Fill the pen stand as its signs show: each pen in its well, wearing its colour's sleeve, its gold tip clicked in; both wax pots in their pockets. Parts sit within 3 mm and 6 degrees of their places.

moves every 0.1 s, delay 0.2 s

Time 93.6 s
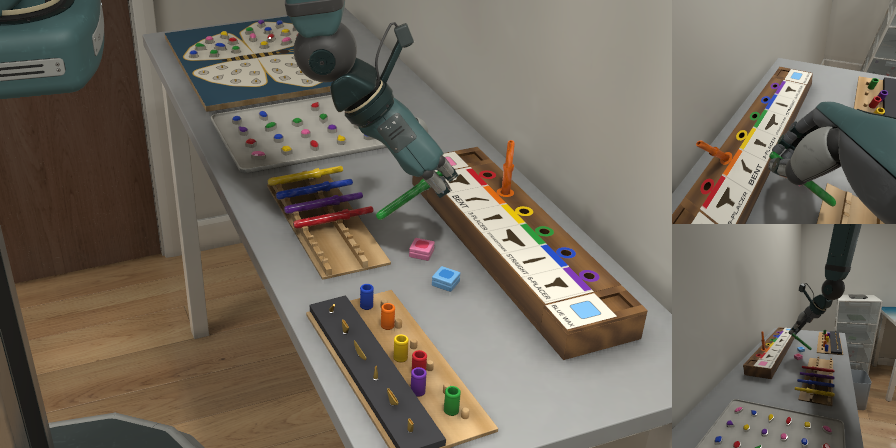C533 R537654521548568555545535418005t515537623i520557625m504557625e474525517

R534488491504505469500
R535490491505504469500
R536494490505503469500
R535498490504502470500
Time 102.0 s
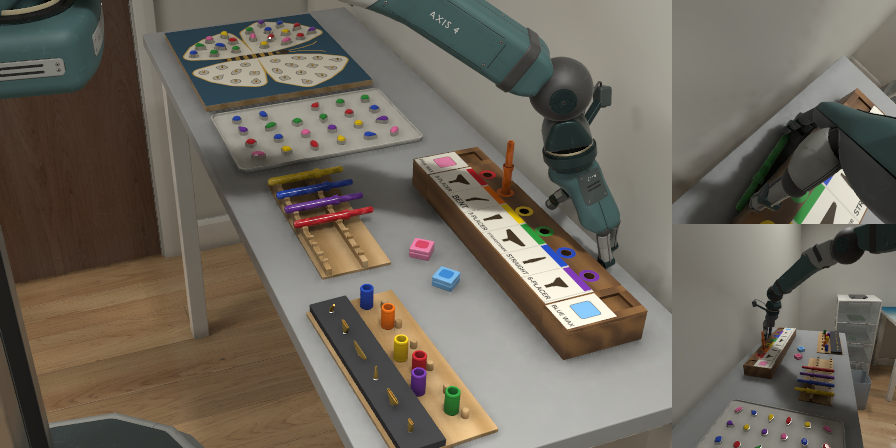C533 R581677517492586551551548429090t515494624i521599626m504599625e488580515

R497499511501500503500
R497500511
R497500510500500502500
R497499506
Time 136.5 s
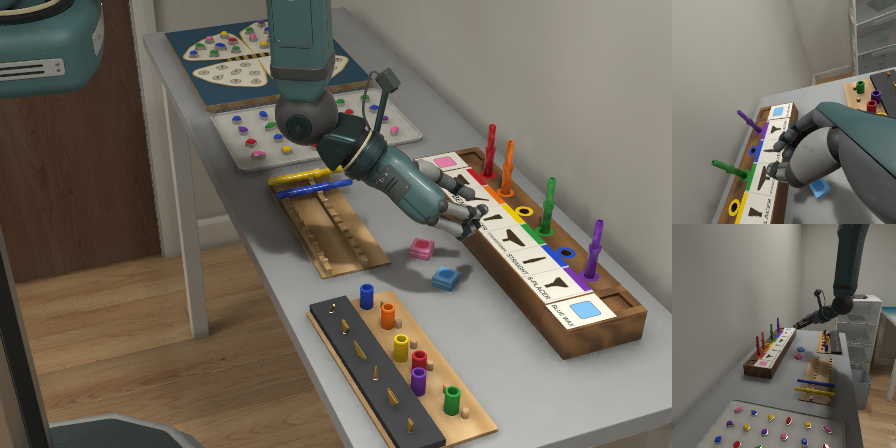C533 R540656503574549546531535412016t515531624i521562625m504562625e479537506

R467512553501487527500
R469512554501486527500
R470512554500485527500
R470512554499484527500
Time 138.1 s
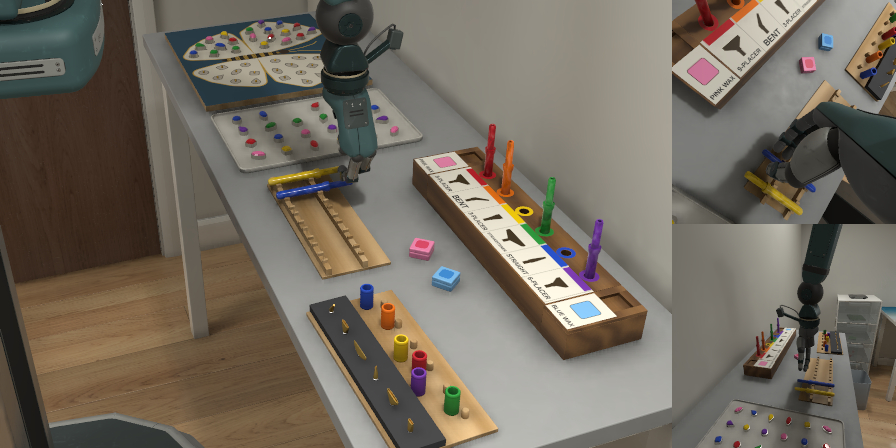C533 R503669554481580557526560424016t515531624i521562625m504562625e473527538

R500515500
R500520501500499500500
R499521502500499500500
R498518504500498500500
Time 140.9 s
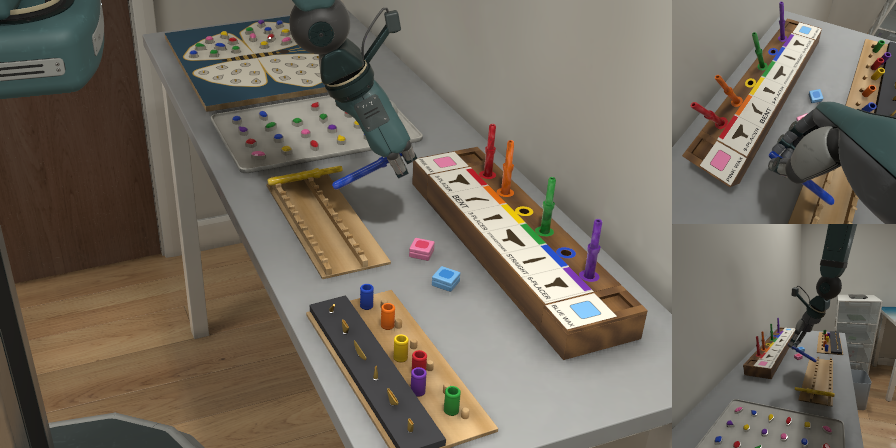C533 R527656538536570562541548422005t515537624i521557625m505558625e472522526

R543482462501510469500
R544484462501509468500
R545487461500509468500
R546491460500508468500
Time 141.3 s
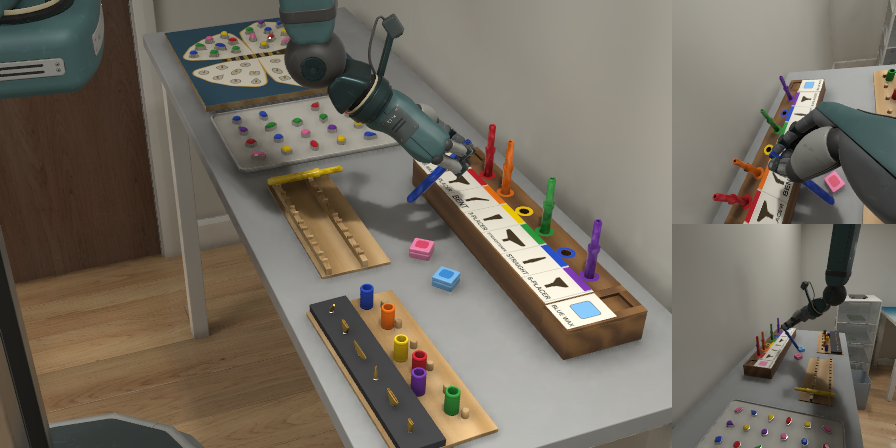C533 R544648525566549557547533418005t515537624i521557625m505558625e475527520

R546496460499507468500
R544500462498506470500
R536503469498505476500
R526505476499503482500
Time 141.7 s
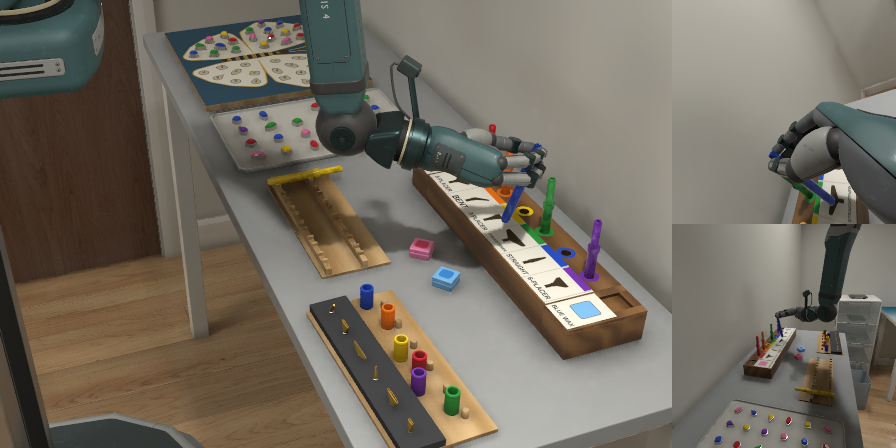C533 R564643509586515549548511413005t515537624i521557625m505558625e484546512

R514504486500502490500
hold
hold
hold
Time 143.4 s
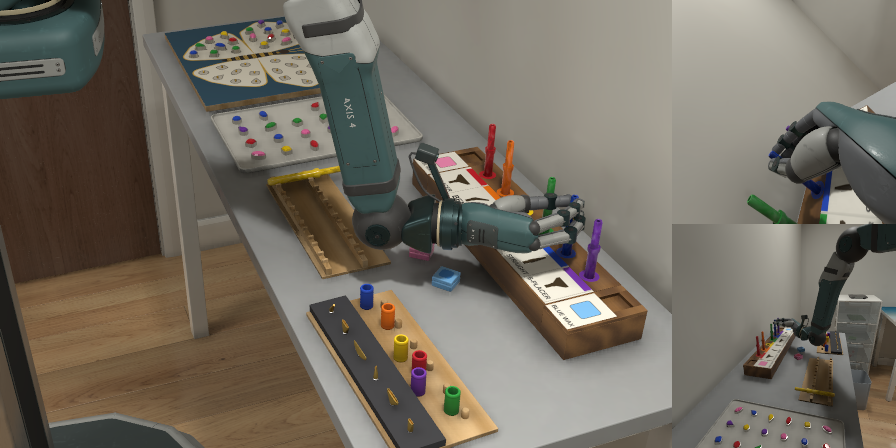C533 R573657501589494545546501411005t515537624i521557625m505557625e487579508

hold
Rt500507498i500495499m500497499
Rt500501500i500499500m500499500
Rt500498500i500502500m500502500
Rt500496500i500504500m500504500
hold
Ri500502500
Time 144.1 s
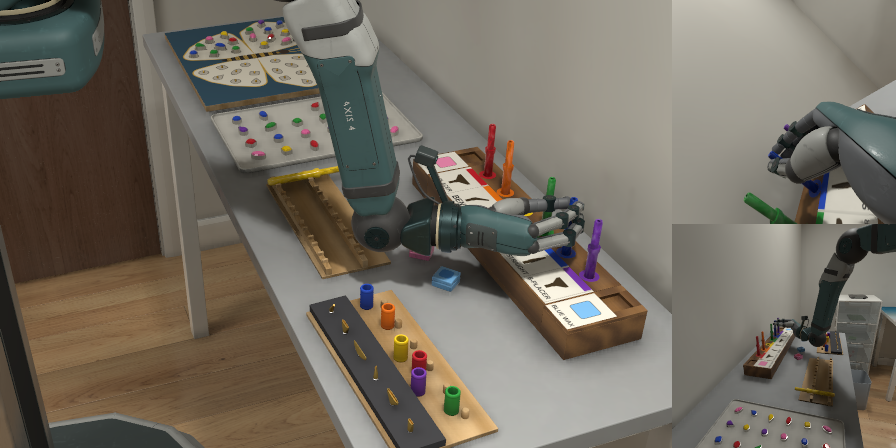C533 R573658501589494545545501411008t515536625i521558625m505558625e487580508

Rt500498500i500501500
Ri500501500
R500494500
R500482500i500501500
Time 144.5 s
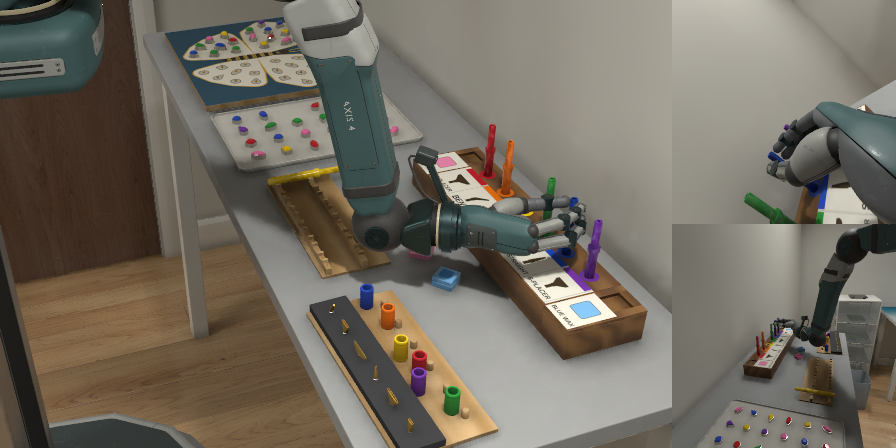C533 R573658501589494545545501411014t515533624i521561625m505562625e487580508

R488479498501501506500
R467485495502502515500
R451494499504502523500
R447500510505500528500
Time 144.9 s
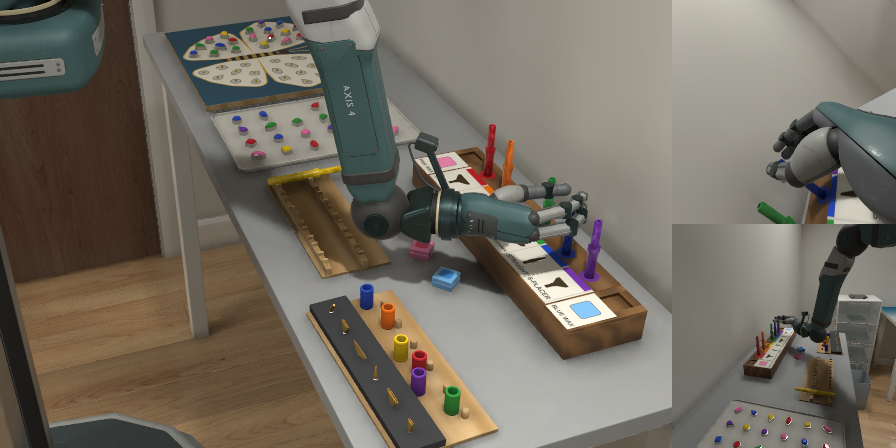C533 R570652500590499545545504411015t515532624i521562625m505562625e487566507

R448504521505498529500
R451507530504496530500
R454509537504493530500
R458509543504492529500
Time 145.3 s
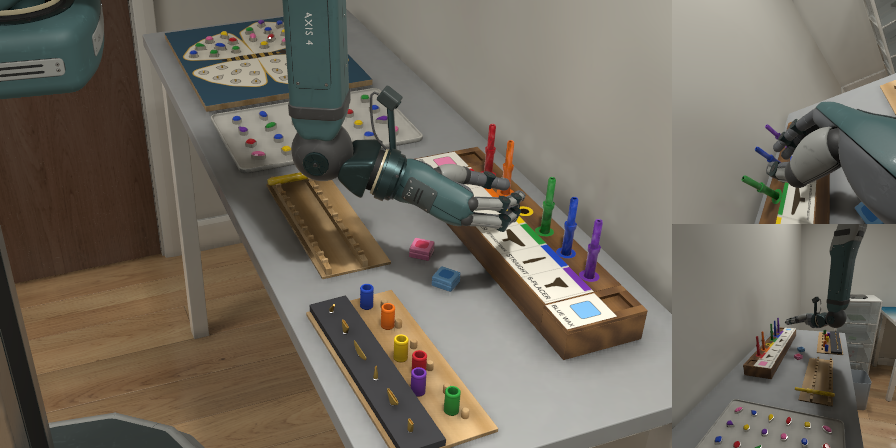C533 R551653503586526545540523411016t515532624i521562625m505562625e483548507

R462510546503490528500
R464511549502489528500
R466511550501488527500
R468512552500487527500
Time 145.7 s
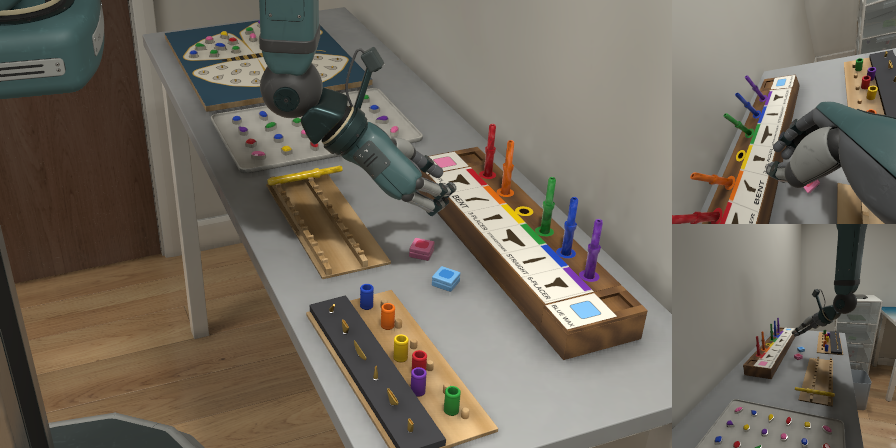C533 R530658521560557556535544417016t515532624i521562625m505562625e476529518

R470512552499486527500
R470512553498485527500
R470512553497484526500
R471512552496484525500
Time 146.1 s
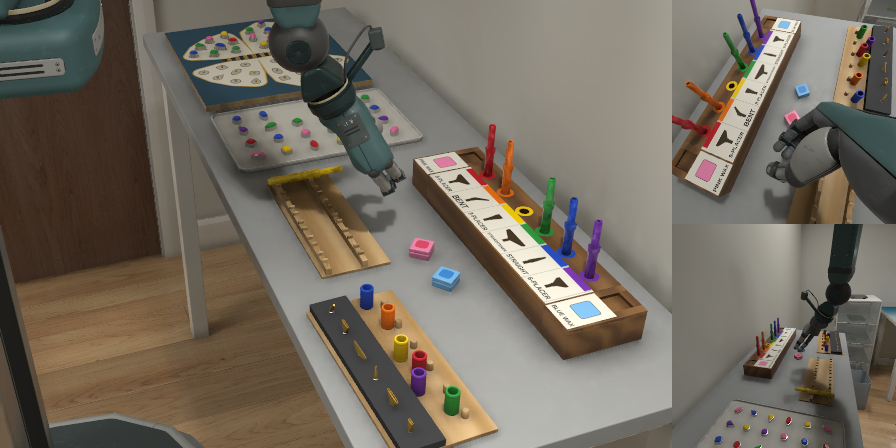C533 R517663539530572562531555422016t515532624i521562625m505562625e473524527

R475510546495486521500
R481508536496489516500
R488505522497493510500
R495502509
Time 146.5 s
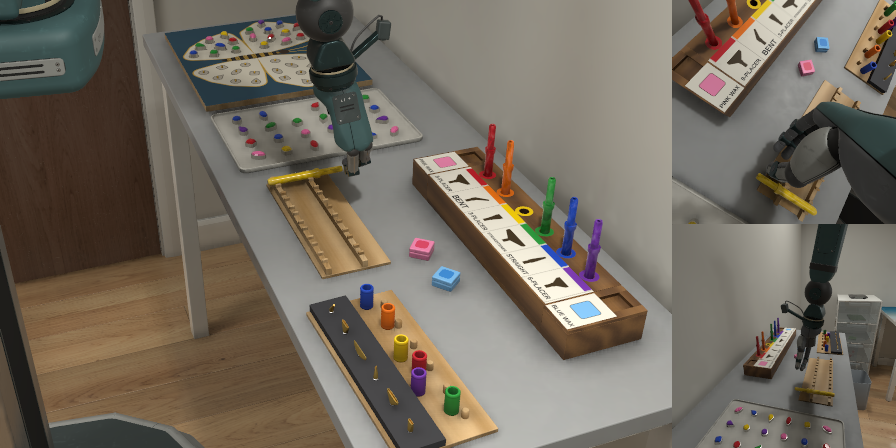C533 R502668561488580559527560425016t515532624i521562625m505562625e471526544

R499501502
hold
hold
R500508500
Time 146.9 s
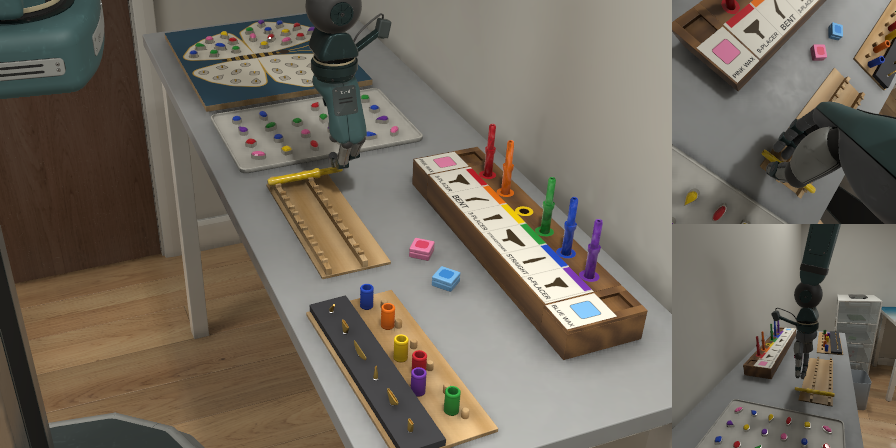C533 R500669564481580557526560425016t515532624i521562625m505562625e471526546

R499515500500499501500
R499520501
R499520503500498500500
R498518505
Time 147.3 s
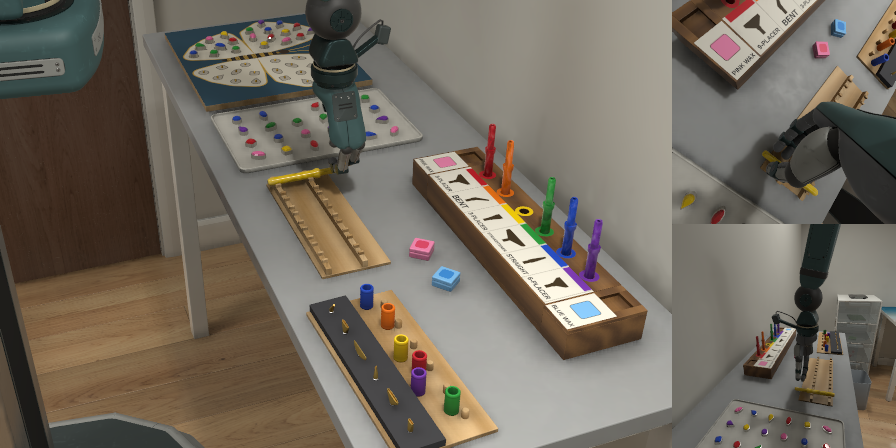C533 R500672564480580557527560425016t515532624i521562625m505562625e473529546

R498513506500498500500
R498507504
hold
hold
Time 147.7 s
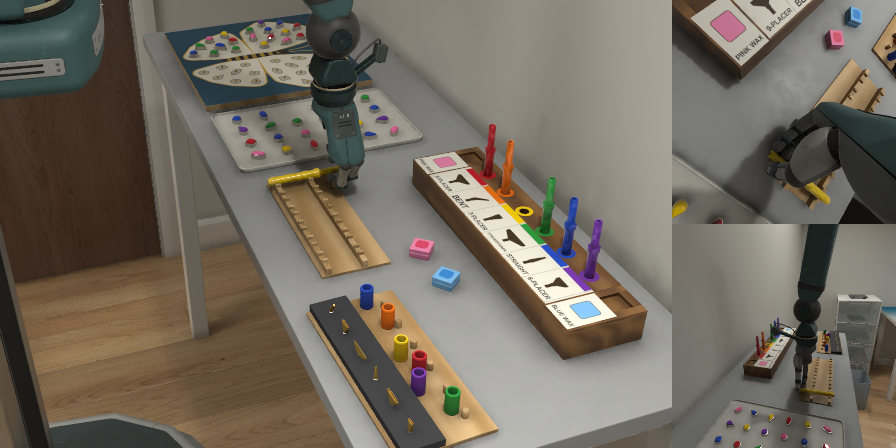C533 R499680566478580556528560425016t515532624i521562625m505562625e476535549

R500501500m499501500
Rt500505500i500495500m499496500
hold
Ri500494500m500496500
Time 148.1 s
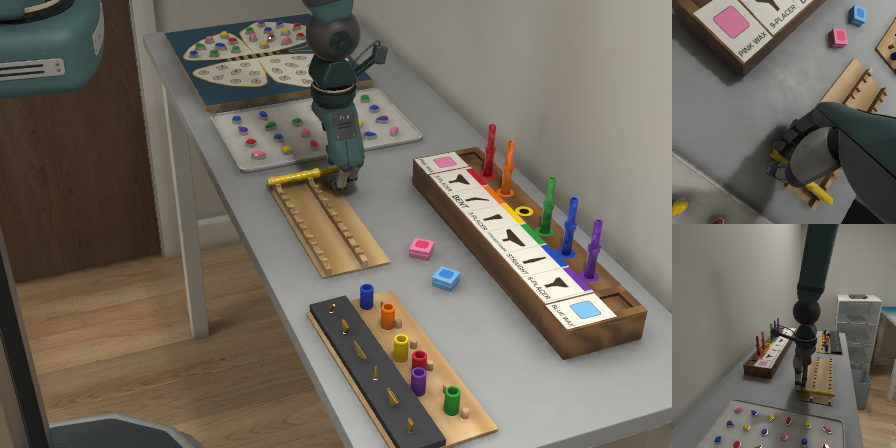C533 R499680566478580556529560425015t515532624i521562625m504561625e476536549

Ri500494500m500495500
Rt500503499i500498499m500499499
Rt501510497i499495498m500498499
Rt502516494i499492496m501497497
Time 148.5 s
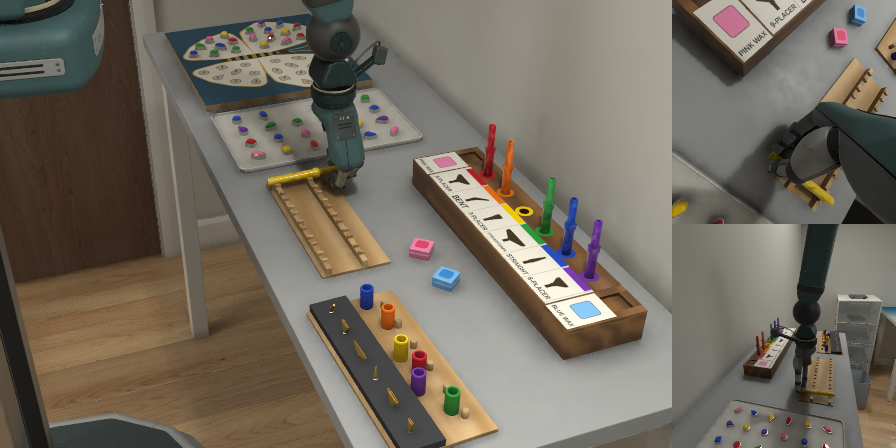C533 R499680566478580556529560425007t515534625i521556626m504557626e476536549

Rt502516494i499491496m501495498
R500497500i500490496m501494498
R501486500500500499500t501514495m500494498
R503474498501501497500
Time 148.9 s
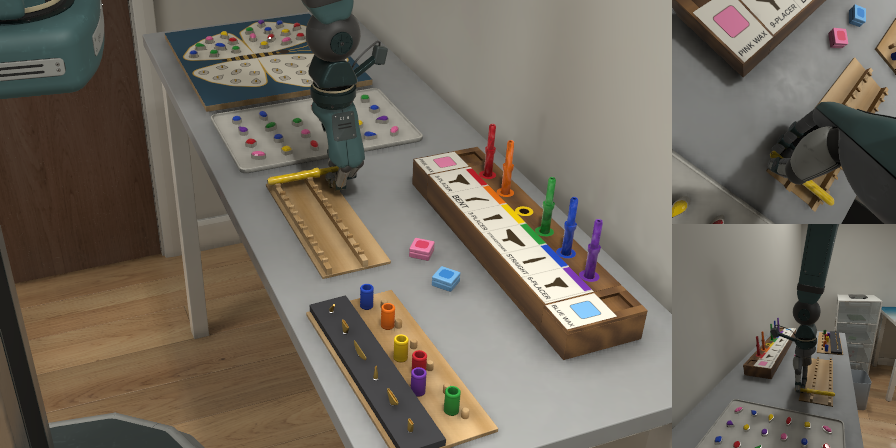C533 R499680566478580556529560425005t516538624i521557625m504558625e476536549

R514467490503504489500
R525466481506507481500
R532469475507509475500
R535473473507510472500
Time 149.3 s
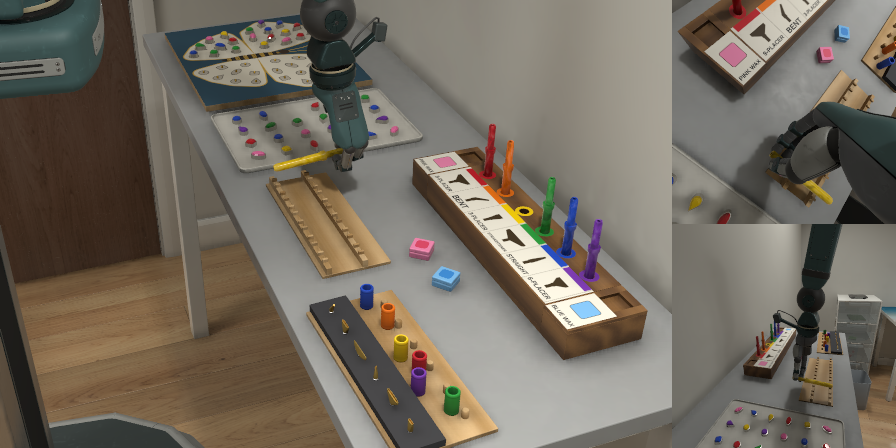C533 R503670564488580559532560426005t515537624i522557625m504558626e472528546

R537475473507509471500
R538476473506509470500
R538478472505509470500
R538480471505508470500
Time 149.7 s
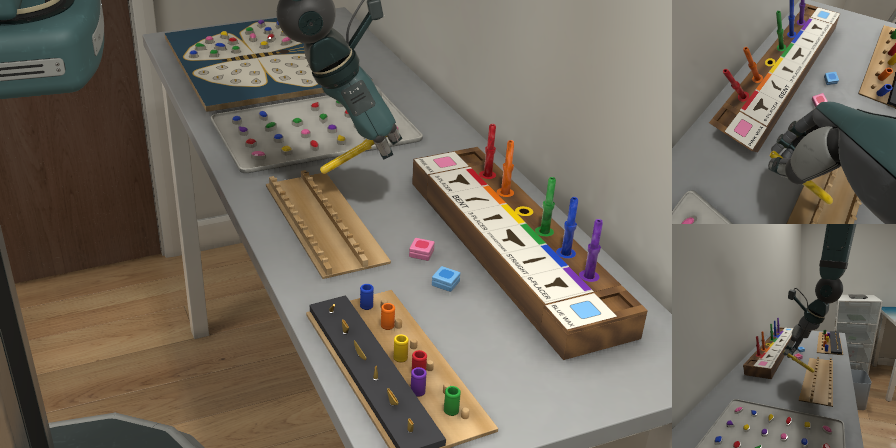C533 R521656553531568567547550427005t515537624i522557625m504558626e471522535

R540482472504508469500
R541484472504507469500
R542487471503507469500
R542490471502507468500
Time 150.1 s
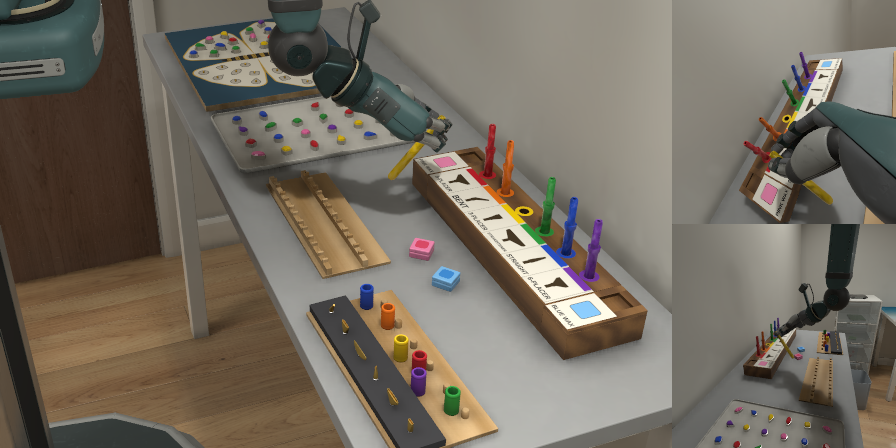C533 R537648543559546566556535425005t515537624i522557625m504558626e475527530

R542495471501506469500
R541500472501506471500
R534503476501505476500
R523505483501503482500
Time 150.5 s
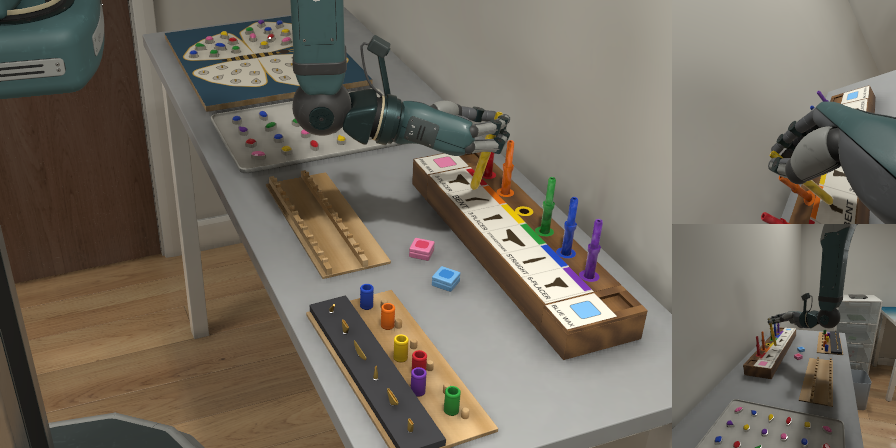C533 R557643531579510560559509420005t515537624i522557625m504558626e486551522

R512504490500502490500
Rt502513496m500493497
R501501498
hold
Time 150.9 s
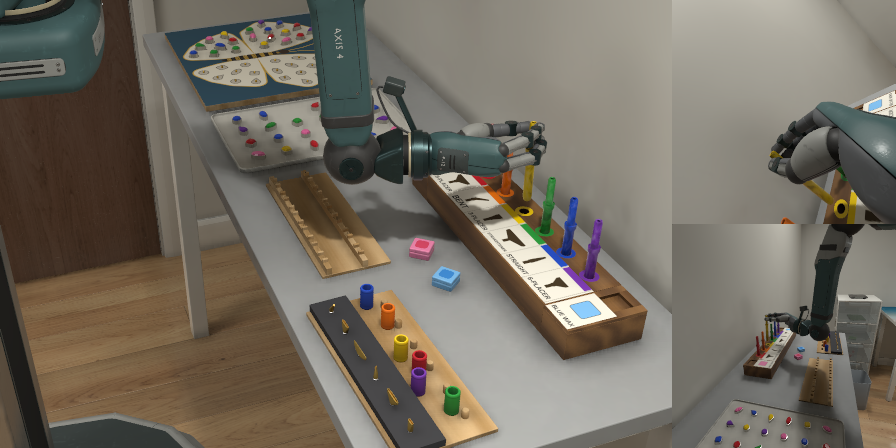C533 R564643526582496558558500418005t515537624i522557625m504558626e488562520

hold
R500506500500500501500
R500511500500500502500
R500513500
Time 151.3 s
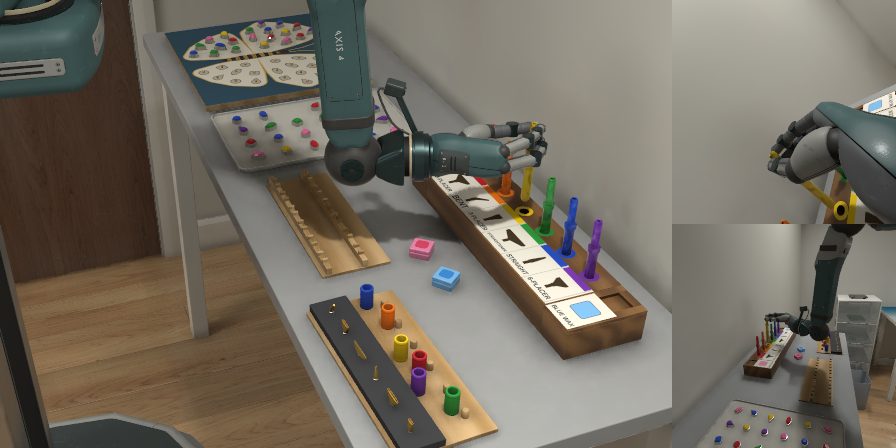C533 R564644526582496558558500418005t516537624i522556625m504556625e488562520

R500512500
R500515500
R500518500
R500520500
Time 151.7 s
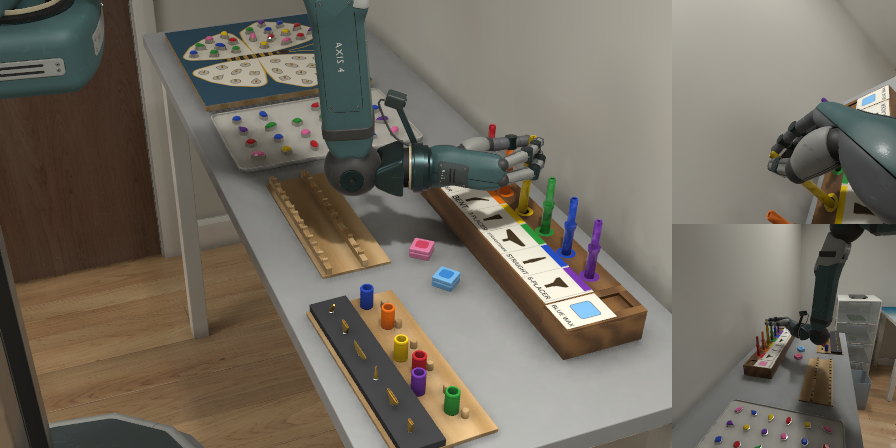C533 R564649526582498558558501418005t516537624i522556625m504557625e488566520

R500519500t501515495
R499512500
hold
hold
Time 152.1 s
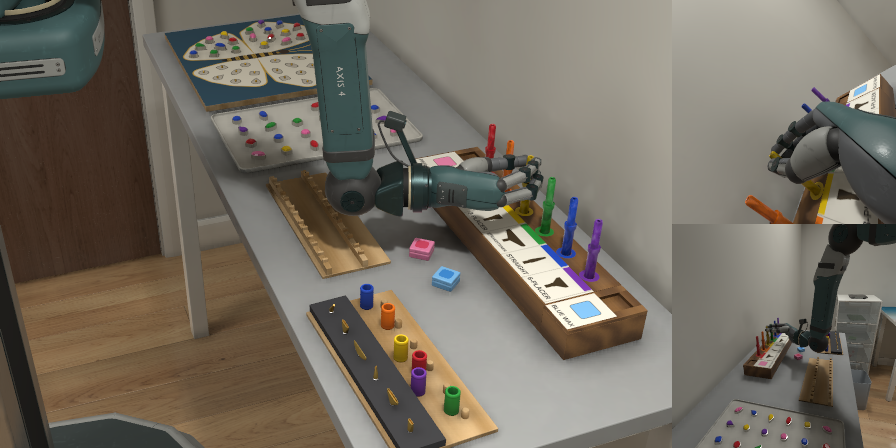C533 R564657526582498558558501418005t516537624i522556625m504557625e488574520

hold
Rt501511496i499493497m501496497
Rt500504499i500498499m500499499
R500500500t500499500i500501500m500501500
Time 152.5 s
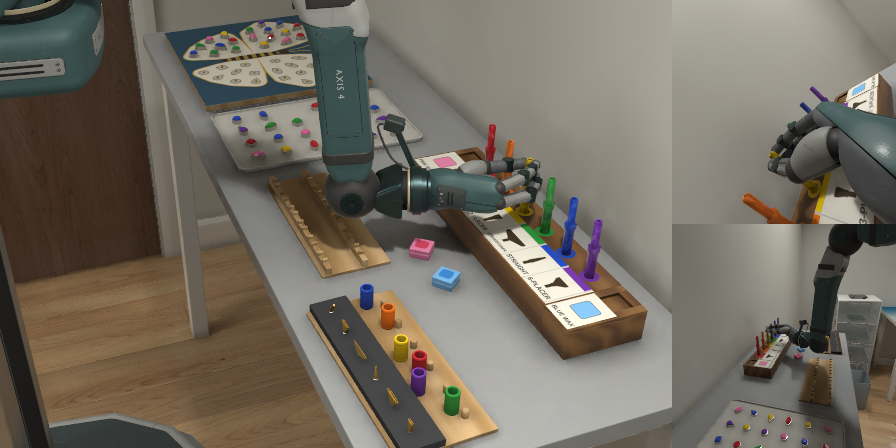C533 R564657526582498558558501418005t516537624i522556625m504557625e488575520

Rt500497500i500503500m499503500
Rt500496500i500504500m500504500
hold
Rm500503500
Ri499501500m500501500
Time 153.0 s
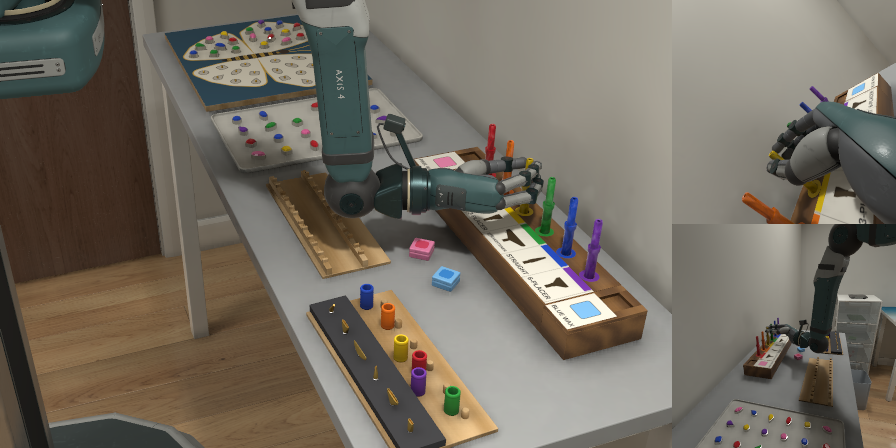C533 R564657526582498558558501418013t516533624i522560625m503561625e488575520

R500498500i499501500
R500488500499500500500t499499500
R497479498498500501500
R483480491491502506500
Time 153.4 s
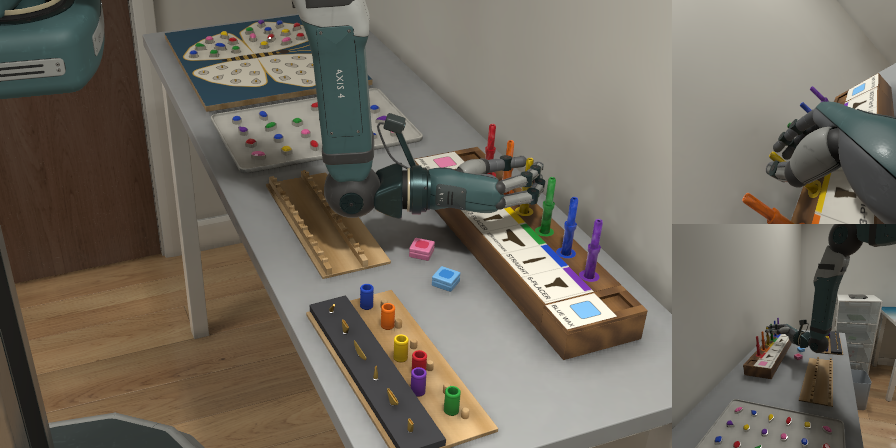C533 R564657526582498558558501418015t516532624i521562625m504562625e488574520

R468489482483503512500
R463496474478504515500
R466500468477504517500
R471504462477504519500
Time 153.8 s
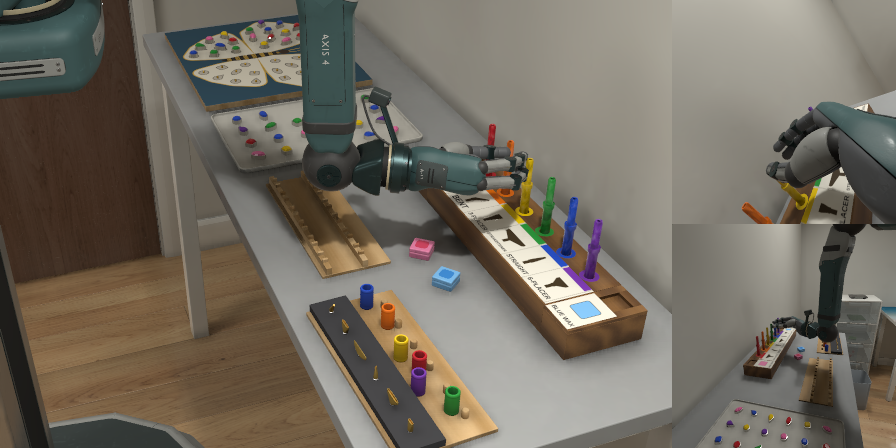C533 R555651521583516554555493417016t515531624i521562625m504562625e488561517

R475506459478503520500
R479508455478502520500
R483509452479501521500
R486510448480500522500
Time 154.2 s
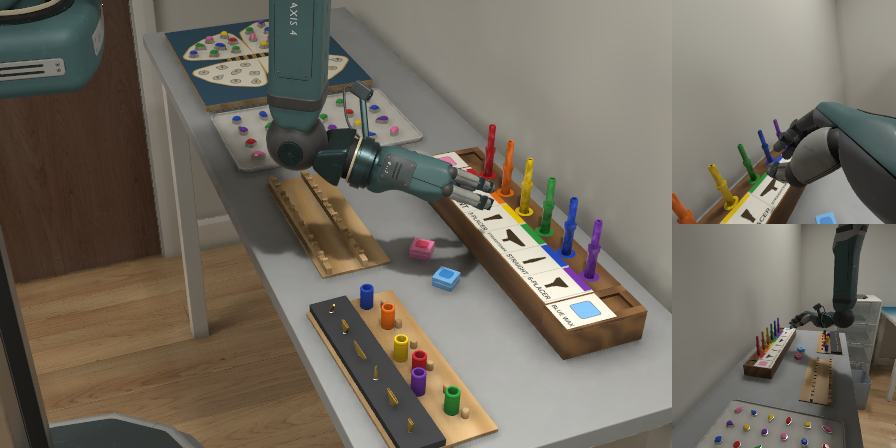C533 R543654504576553538555481419016t515531624i521562625m504562625e483548508

R488510445482499523500
R491512443483497524500
R493513442485496524500
R494513441487494524500
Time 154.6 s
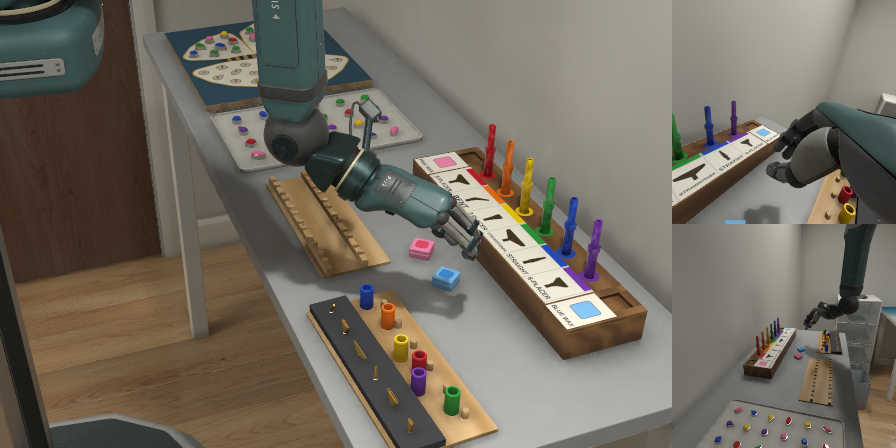C533 R537660482554582519562476425016t515531624i521562625m504562625e477539497

R494513440489493524500
R495514441490491523500
R495514445492491521500
R496510455495492517500
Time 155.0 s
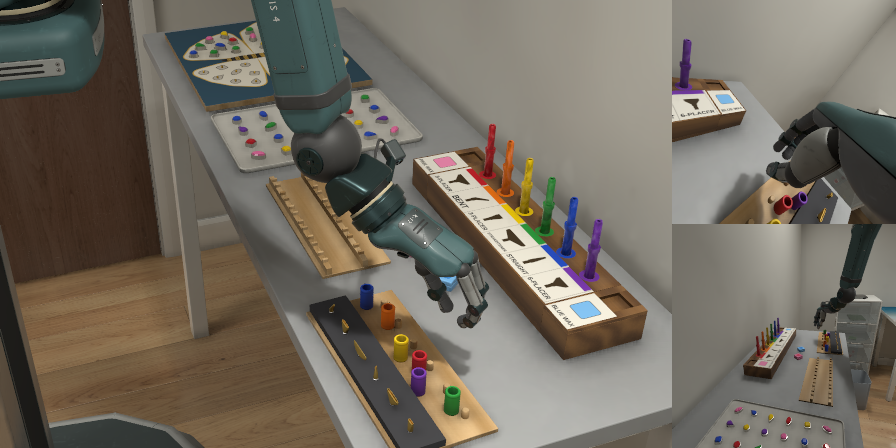C533 R534666458522597506575487435016t515531624i521562625m504562625e472537487

R496507468497494512500
R497504483498497506500
R498502494499499502500
hold
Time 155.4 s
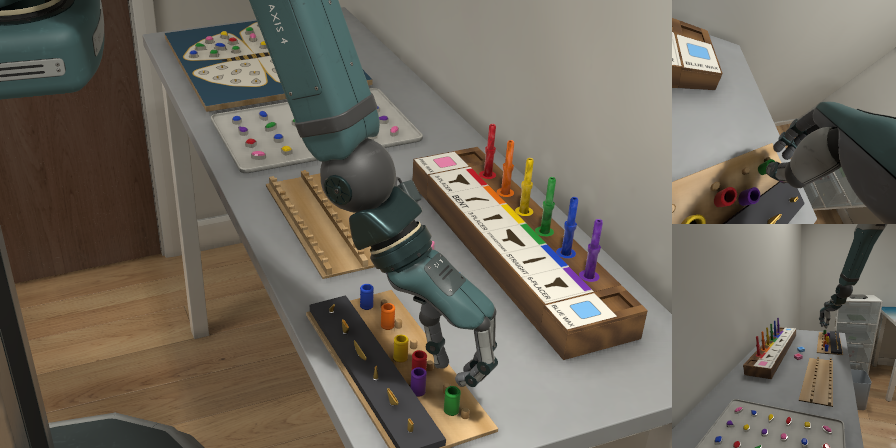C533 R533670441501600500583500444016t515531624i521562625m504562625e469541479

R500499500500500500500
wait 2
R501509500t500497500i500504500m501504500
R501517500
R501520500t500497500i500503500
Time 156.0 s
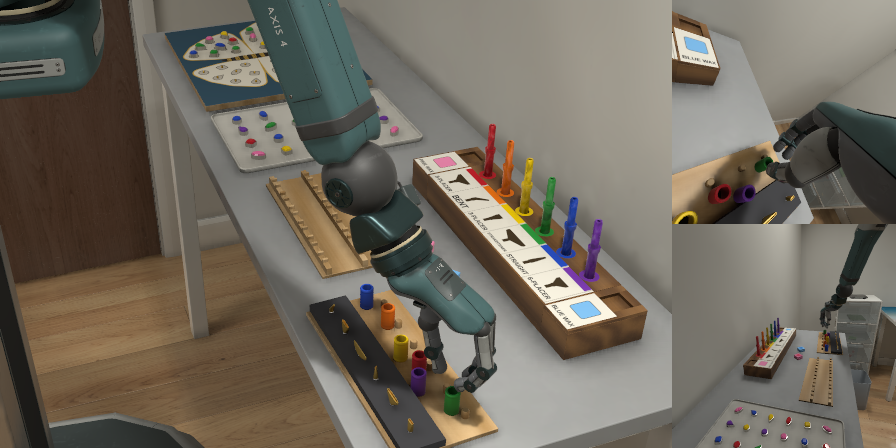C533 R532670441500600500583500444016t515531624i521562625m504562625e469543478

R500517500m500501500
R499510500
hold
R500500500
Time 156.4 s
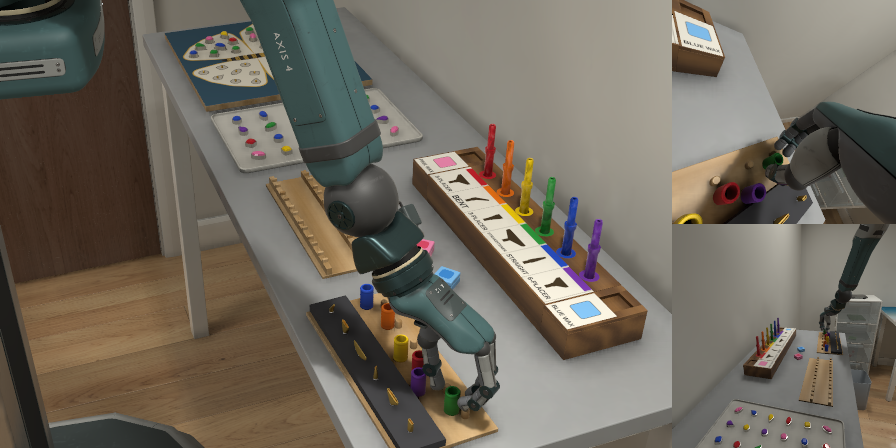C533 R533677441500600500583500444023t515528624i521566625m504566625e471548477

hold
Rt500505500i500495500m500495500
hold
Rt500505500i500495500m500495500
Rt500504500i500495500m500495500
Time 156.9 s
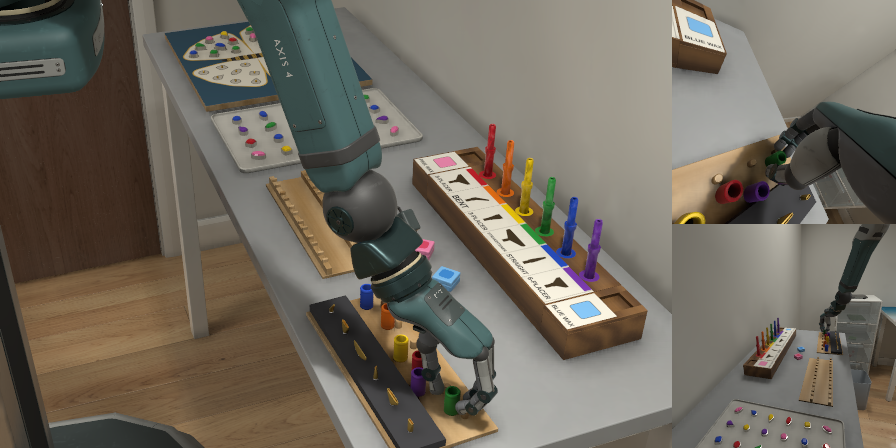C533 R533678441500600500583500444016t515531624i521562625m504562625e471549477

Rt500504500i500495500m500495500
Rt500499500i500500499m500495500
Rt501504499i500497499m500499499
Rt501510497i500495498
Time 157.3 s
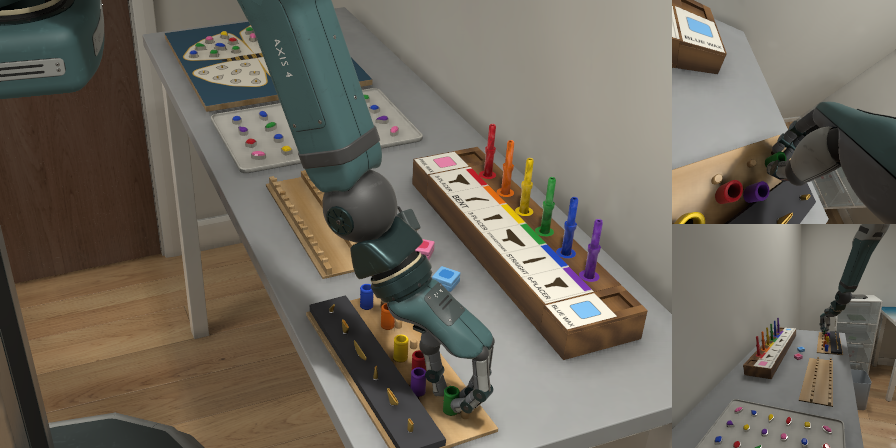C533 R533678441500600500583500444012t515533625i521559626m504559626e471549477

R500498500
R500487501m500498499
R502475504500499500500i499495499m500496499
R509469516500496500500
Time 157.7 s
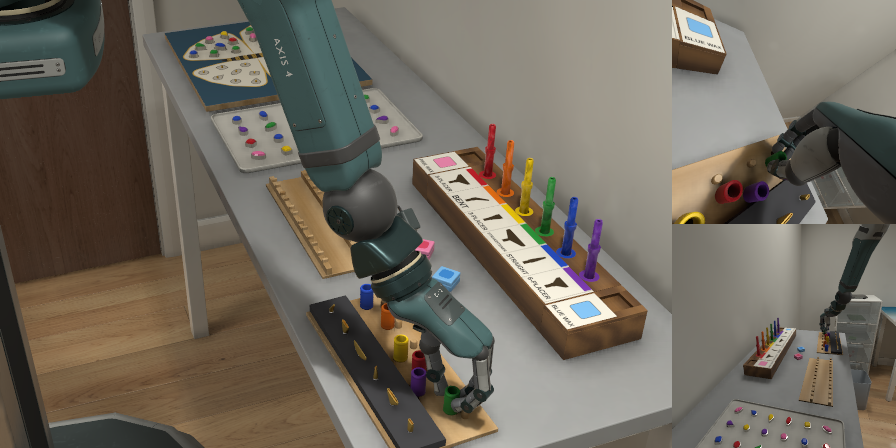C533 R533678441500600500583500444010t515535624i522559625m504560625e471548477

R516470531500493500500i499494498
R521475542500491500500
R524479547500490499500
R526482549500490499500t501509497m500496498
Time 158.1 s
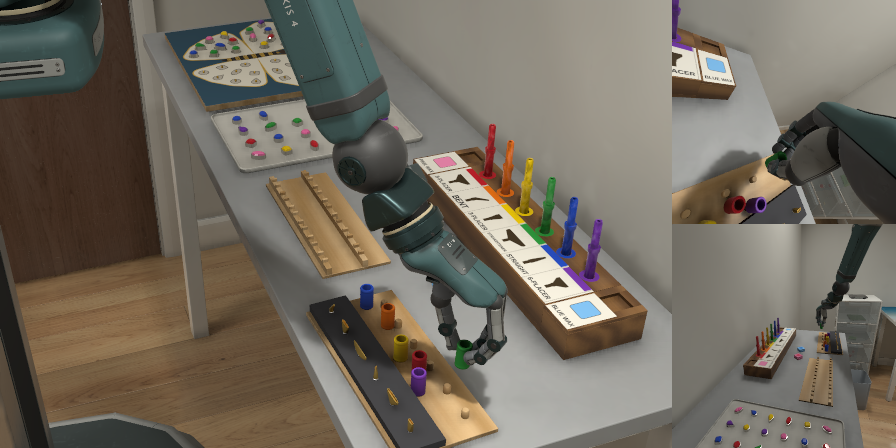C533 R537666449500600500587500450010t515534624i521558625m504559626e470539482

R526483550500490500500t501510497i499494498
R526483551500490500500t501511497
R526482551500490499500i500493498
R526482551500490499500
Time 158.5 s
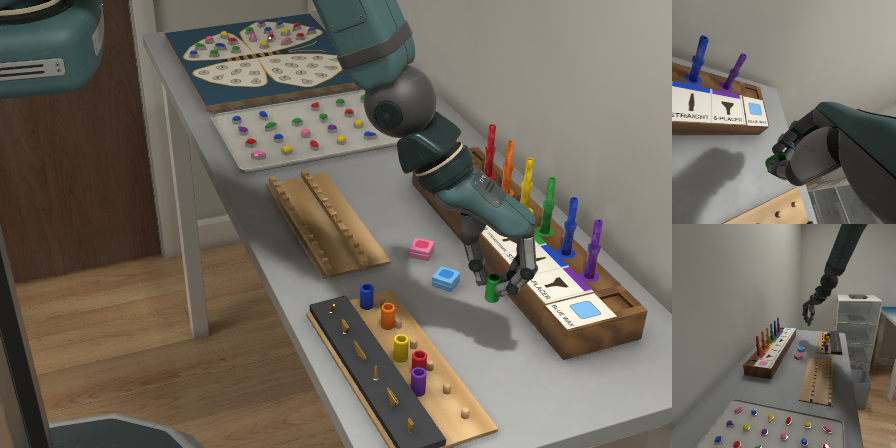C533 R547658469501600499593499463009t515534624i521558625m504559625e473533493

R525483550500490500500m501496498
R526482551500490500500
R525483551500491499500
R525483550500491499500
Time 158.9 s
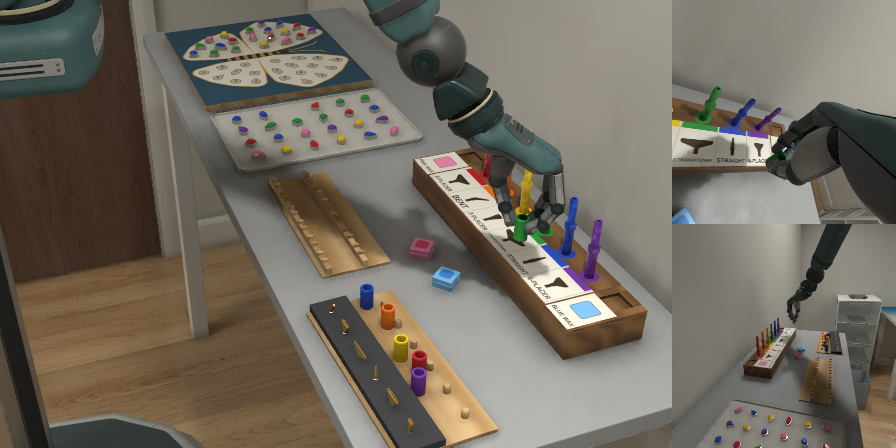C533 R557651489501600499597498477009t515535624i522558625m504559625e474529504

R524483548500491499500
R520486540500493499500
R515490530501495500500
R508495517
